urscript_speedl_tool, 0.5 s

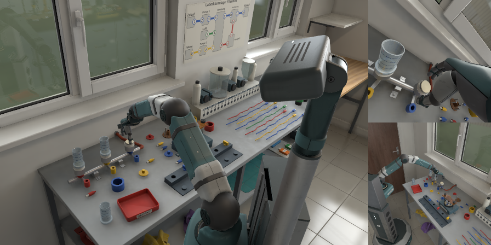R -237 870 1240, 0 100 0, -51 0 86, 62, tips 15 9 124, 21 85 125, 4 85 125. Base. Camera 1025, 3 53 85, 100 -5 0

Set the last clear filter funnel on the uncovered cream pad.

speedl(in_tool([0.131, -0.183, -0.056, 0.00, 0.00, -0.21]), a=5)
rq_move(90)
set_thumb([0.000, 0.000, 0.000])
set_index([0.000, 0.000, 0.000])
set_middle([0.000, 0.000, 0.000])
set_base([0.000, 0.000, 0.000])
